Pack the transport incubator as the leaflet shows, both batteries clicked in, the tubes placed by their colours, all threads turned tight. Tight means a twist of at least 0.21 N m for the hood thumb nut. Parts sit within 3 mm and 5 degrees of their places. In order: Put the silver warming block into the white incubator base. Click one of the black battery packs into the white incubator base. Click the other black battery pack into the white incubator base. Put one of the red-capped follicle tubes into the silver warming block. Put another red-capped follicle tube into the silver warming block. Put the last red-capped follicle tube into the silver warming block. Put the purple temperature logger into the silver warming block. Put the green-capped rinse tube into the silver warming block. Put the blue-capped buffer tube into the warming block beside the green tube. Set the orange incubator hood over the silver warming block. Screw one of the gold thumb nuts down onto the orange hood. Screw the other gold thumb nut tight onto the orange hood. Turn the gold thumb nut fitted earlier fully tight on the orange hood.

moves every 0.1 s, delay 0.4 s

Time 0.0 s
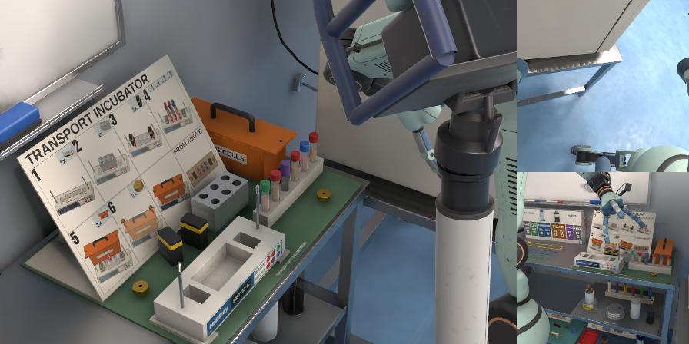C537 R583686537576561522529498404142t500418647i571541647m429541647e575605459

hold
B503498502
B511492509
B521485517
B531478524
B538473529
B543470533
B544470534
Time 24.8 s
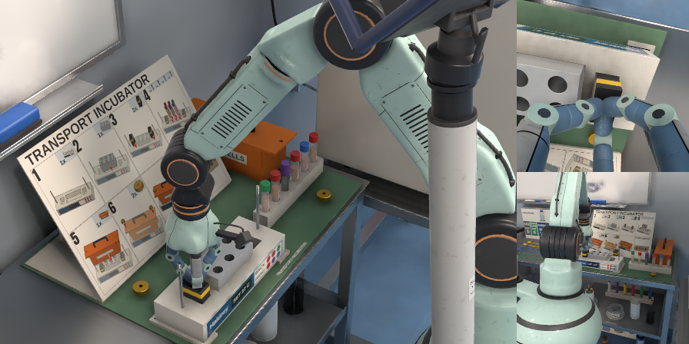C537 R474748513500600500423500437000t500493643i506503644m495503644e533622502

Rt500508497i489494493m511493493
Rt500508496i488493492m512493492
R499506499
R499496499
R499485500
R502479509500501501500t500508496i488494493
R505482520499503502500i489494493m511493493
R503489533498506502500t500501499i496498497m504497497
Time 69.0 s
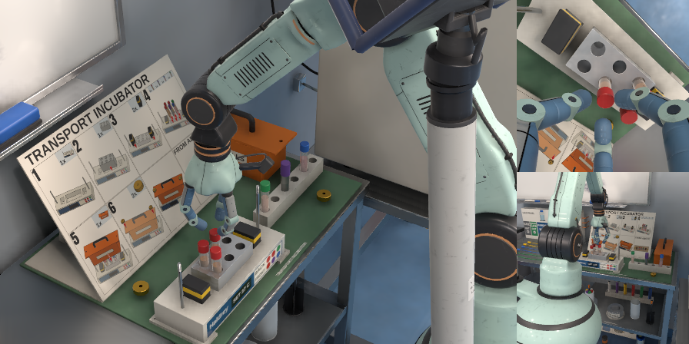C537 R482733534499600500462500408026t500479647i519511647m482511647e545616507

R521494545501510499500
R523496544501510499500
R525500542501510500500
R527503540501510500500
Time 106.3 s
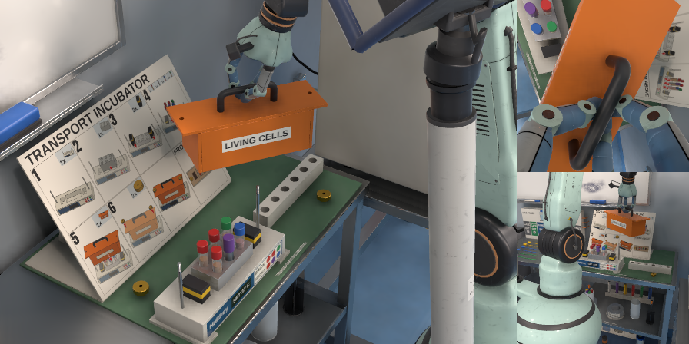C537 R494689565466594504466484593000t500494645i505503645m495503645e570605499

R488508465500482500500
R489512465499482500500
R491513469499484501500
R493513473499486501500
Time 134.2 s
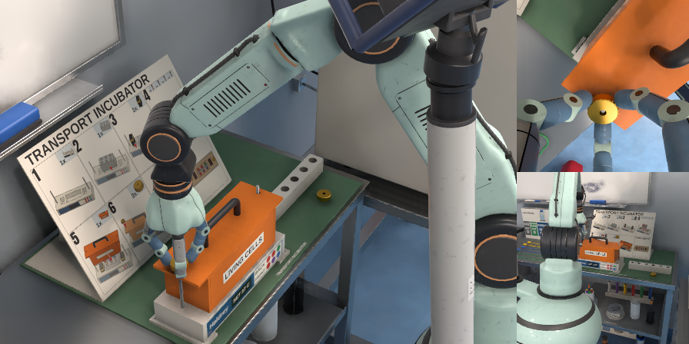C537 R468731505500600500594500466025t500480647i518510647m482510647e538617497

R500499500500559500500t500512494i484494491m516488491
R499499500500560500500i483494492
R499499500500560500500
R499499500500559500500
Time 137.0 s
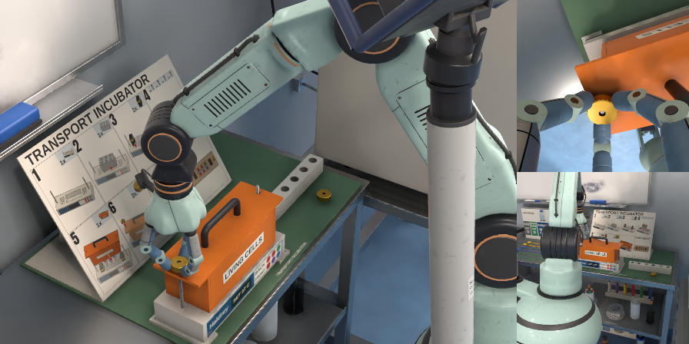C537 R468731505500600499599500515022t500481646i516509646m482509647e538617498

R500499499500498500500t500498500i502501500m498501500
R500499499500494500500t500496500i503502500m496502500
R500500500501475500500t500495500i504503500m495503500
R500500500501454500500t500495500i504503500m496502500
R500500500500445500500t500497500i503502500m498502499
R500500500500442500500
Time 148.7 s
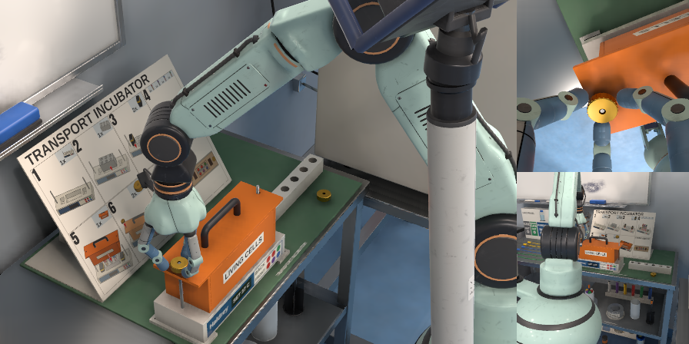C537 R469731505500600500599500513033t500474647i522512646m479511647e538617497

hold
hold
R500501500
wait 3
R500488500
R501475502501500501500
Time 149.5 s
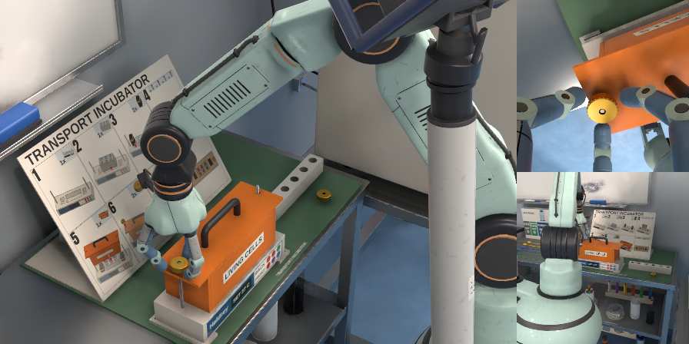C537 R469731505501600500599500513038t500473647i523514646m476513647e538617497

R508470511502498503500
R515472522504496505500
R521478532505496507500
R525484538505496507500
R528491541505496506500
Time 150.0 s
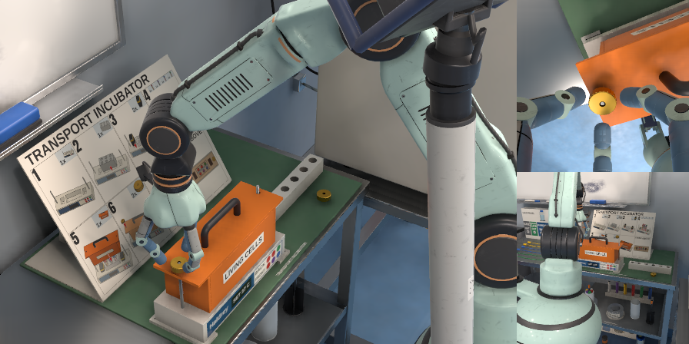C537 R469724506499600501599501514038t500473647i523514646m476513647e544613497

R528498541505497505500
R529504543506497504500
R530507542506497503500
R529509541506497503500
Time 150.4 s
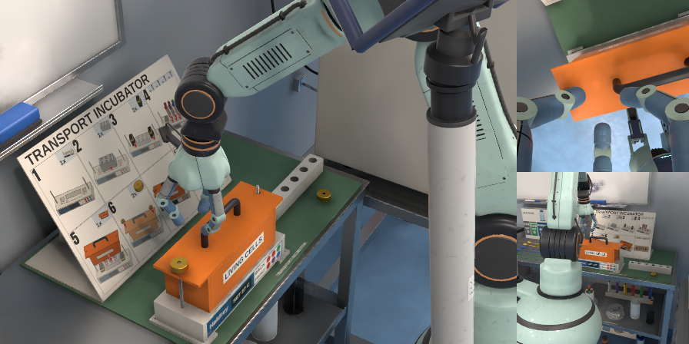C537 R477716519490599506598509520038t500473647i523514646m476513647e556608497

R528511541506497502500
R528513540505497501500
R528516540505497500500
R529518540505496499500
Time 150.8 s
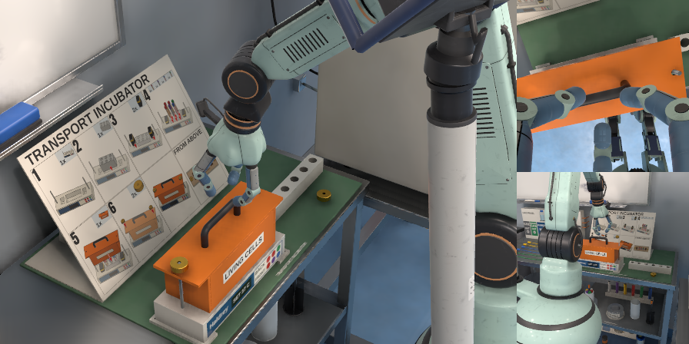C537 R489717537483598513596514525038t500473647i523514646m476513647e565606498

R529519538504496498500
R529520538503496496500
R528521536501496495500
R530523536499495494500
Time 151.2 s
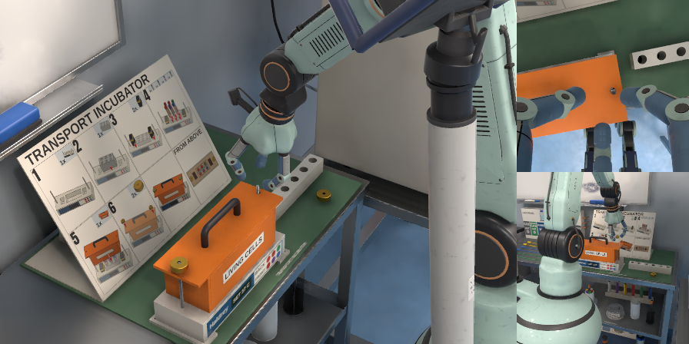C537 R502722555479596519594514531038t500473647i523514646m476513647e566606501

R530523535498493493500
R529525534495492491500
R528526532493492491500
R526527529491492491500
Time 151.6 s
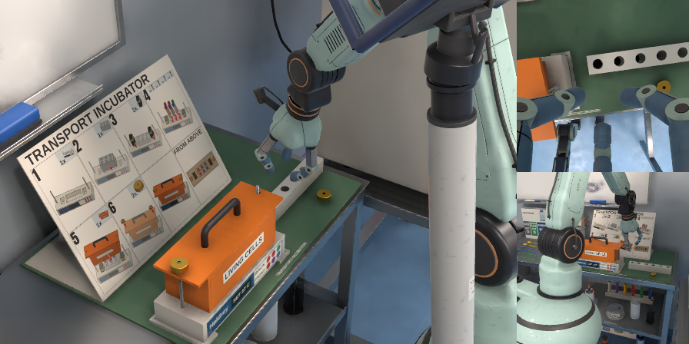C537 R514731571482596520592509538038t500473647i523514646m476513647e563609509

R522526525491493492500
R515525517493495494500
R507522508496497497500
R503513503
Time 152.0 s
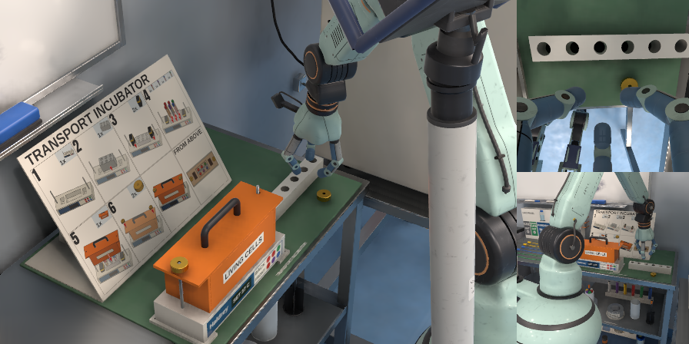C537 R527742586491599511588502548038t500473647i523514646m476513647e559617525

hold
hold
hold
R499506501
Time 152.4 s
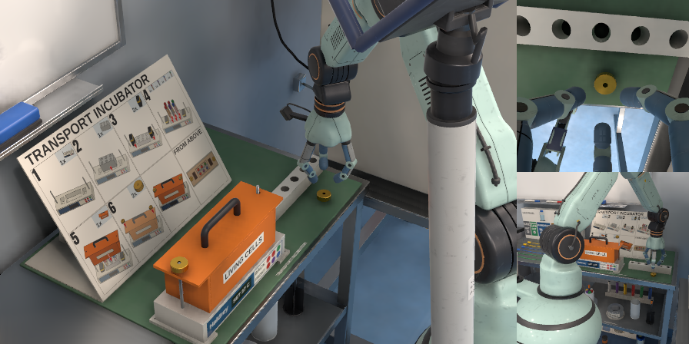C537 R535753593500600500584501555038t500473647i523514646m476513647e557627538

R499513501500499499500
R499522501
R500527500
R500522500
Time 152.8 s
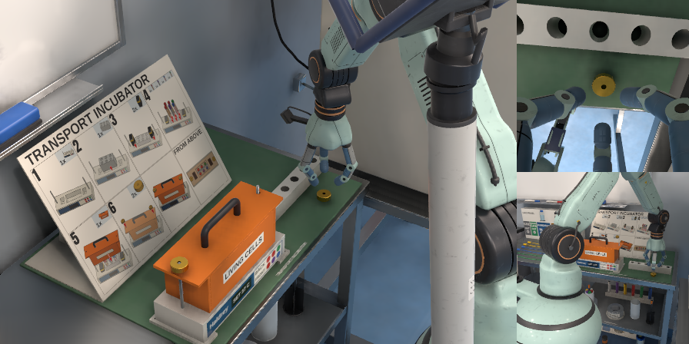C537 R535754594500600500584500555038t500473647i523514646m476513647e557627538

R500513500
R500506500
hold
R500500500
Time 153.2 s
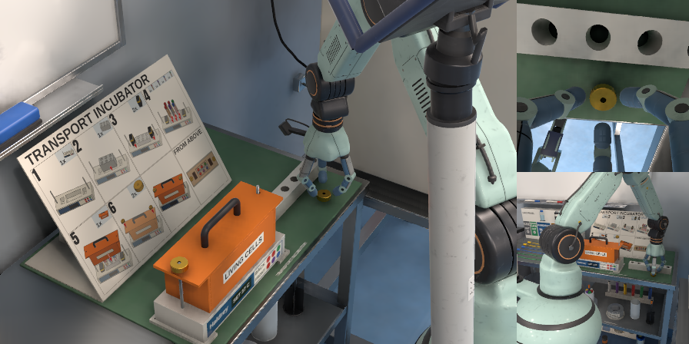C537 R535762594501600500583500556038t500473647i523514646m476513647e554632543

hold
Rt500505500i497498500m505498500
hold
Rt500505500i497498500m505498500
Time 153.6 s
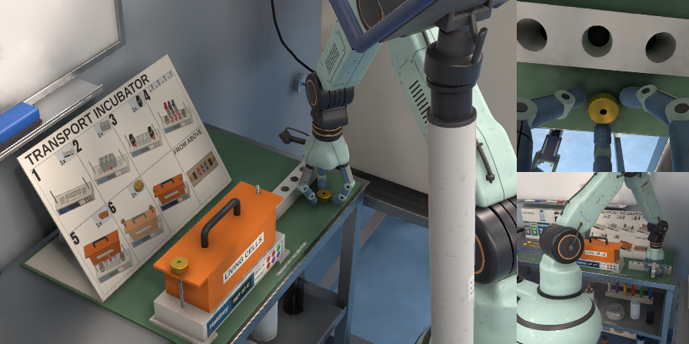C537 R535766594501600500583500556038t500473647i523514646m476513647e554634544

Rt500505500i497498500m505497500
Rt500505500i497498500m504497500
Rt500505500i497498500m500499500
Rt500500499i496498500
Rt500504498i496497498m507496497
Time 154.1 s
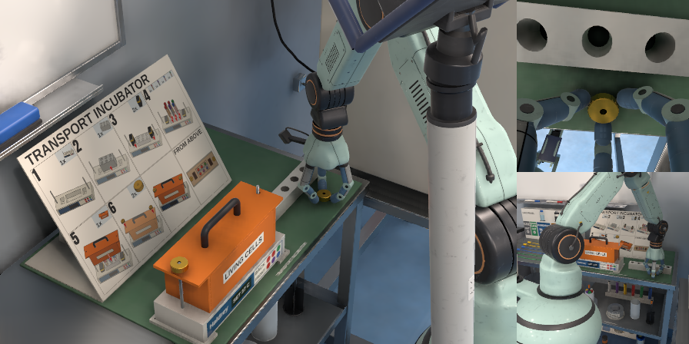C537 R535766594501600500583500556028t500478647i520512646m481511647e554634544

Rt500510495i489493494m515491493
Rt500513494i487492492m517490491
Ri487493493m515491492
Rt500512495i488493494
hold
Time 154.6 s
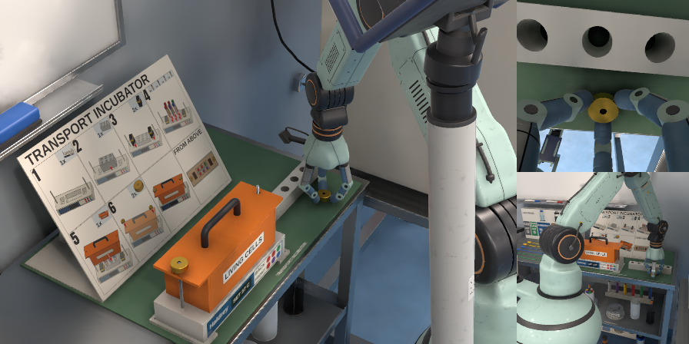C537 R535766594501600500583500556025t500480647i518511647m482510647e554634544

hold
R500488500
R500477499500497500500
R497476496500483500500
R493479493500467500500
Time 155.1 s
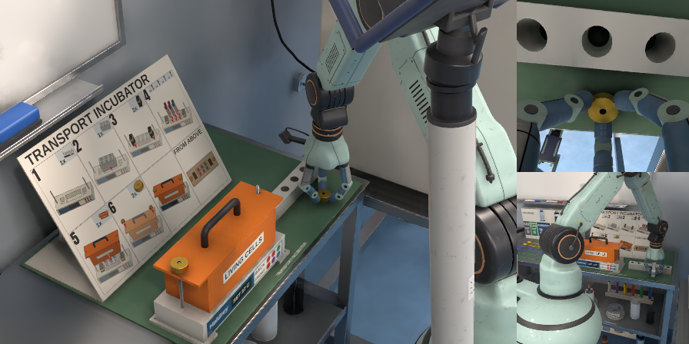C537 R535766594501600500583500556022t500481646i517510646m484510646e554634544

R490482490500459499500t500513494i487492493m515490491
R488482488500457499500t500514493i485490492m517489490
R488482486499455500500t500516493i483489491m519488489
R488483486499456500500t500517492i483489490m519487488
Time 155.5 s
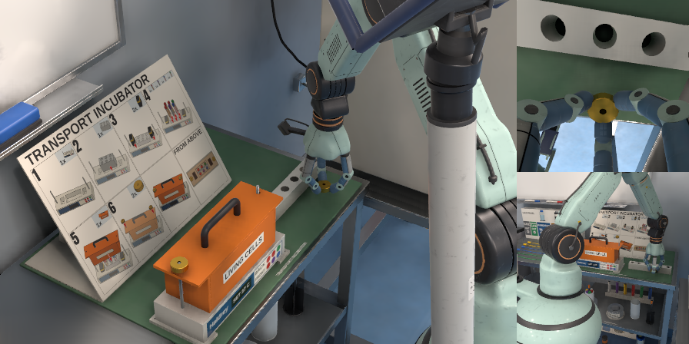C537 R534759593500600500576500564022t500481646i517510646m484510646e555630540

R487483487500456500500
R486483486500455500500
R487483485499457499500
R486483485499456499500
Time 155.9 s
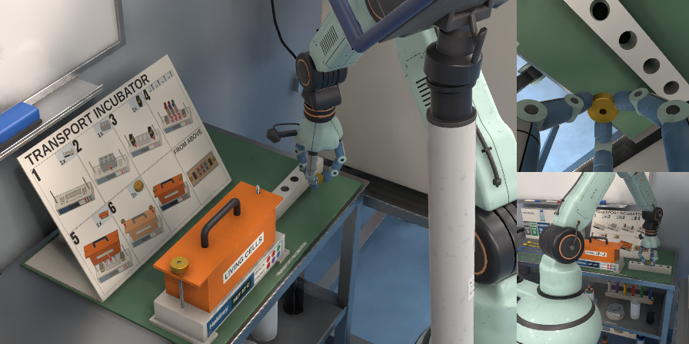C537 R529751588501600501522499598022t500481646i517510646m484510646e555624534

R486484485500456500500
R486483485500456500500
R487483484499456500500
R486484484499457500500
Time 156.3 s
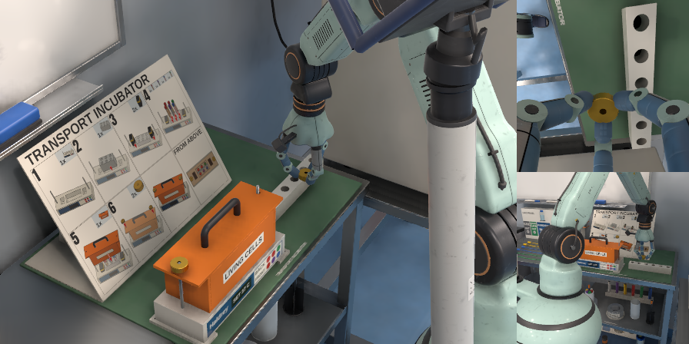C537 R523743582501600501457499590021t500481646i517510646m484510646e555620527

R486485485500457500500
R486485485500455500500
R486484485500455500500
R487485485500456499500
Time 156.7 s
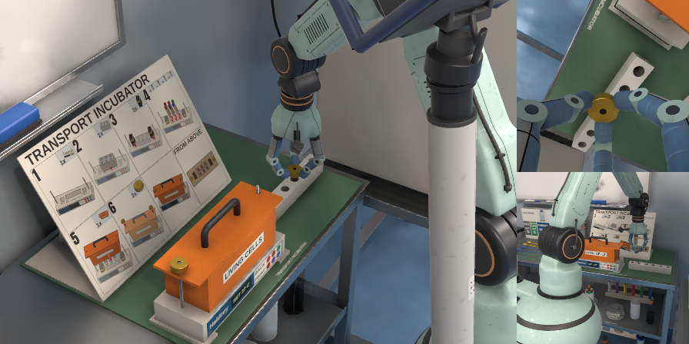C537 R517736575500600501410500543021t500481646i517510646m484510646e556616521

R487486485499456499500m518486489
R487487485499455500500
R487488486500456500500
R488489487500456500500
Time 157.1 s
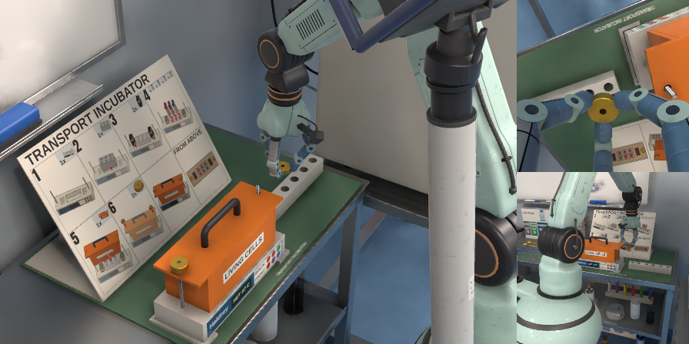C537 R511729568500600501402500478021t500481646i517510646m484510646e557613515

R489491487499456500500
R490494489499458500500
R492500492500465500500
R494505494500473500500
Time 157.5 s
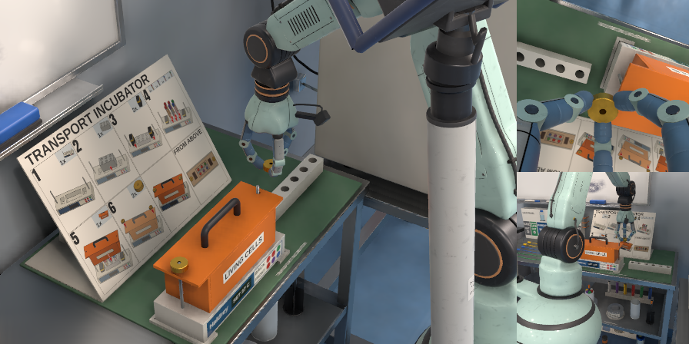C537 R506723562500600501436501423021t500481646i516510646m484509646e557611511

R497505497500485500500
R499502499500495500500
hold
Ri484488490
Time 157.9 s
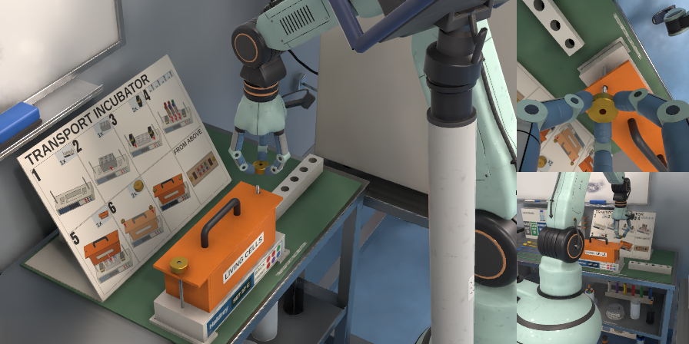C537 R501721557500600500498500400021t500481646i516510646m484509646e556611509

hold
R500504500
R500509500
R500510500
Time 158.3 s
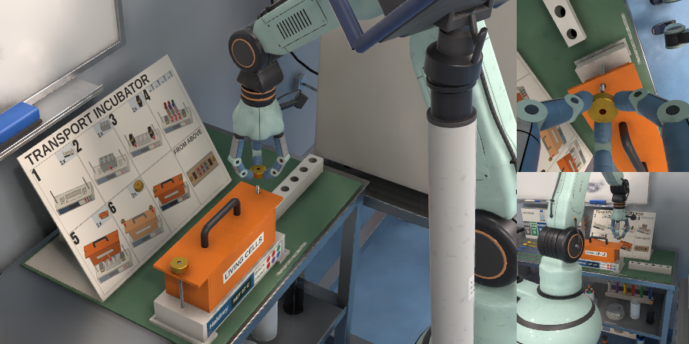C537 R501722556500600500507500400021t500481646i516510645m484509646e556611509

R500509500
R501507500t500514493i487489492m515487491
R500506500t500512495i490491494m512489493
R500505500
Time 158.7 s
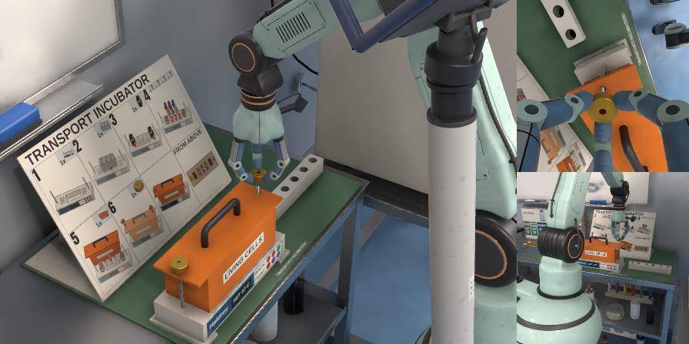C537 R501725556500600500506500400021t500481646i517510645m484509646e555612510

R500505500
Rt500513494
hold
hold
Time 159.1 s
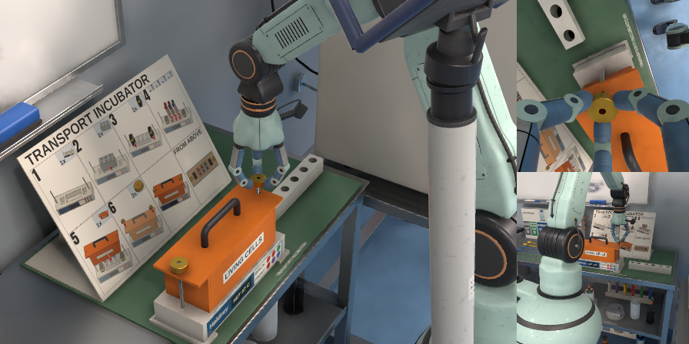C537 R501728556500600500506500400022t500480647i517509645m484509646e554613511

R500503500i491492495m512491493
R500505500m511491494
R500504500t500512495i492493496
R501502500500504500500
R501501500500524500500m511491494
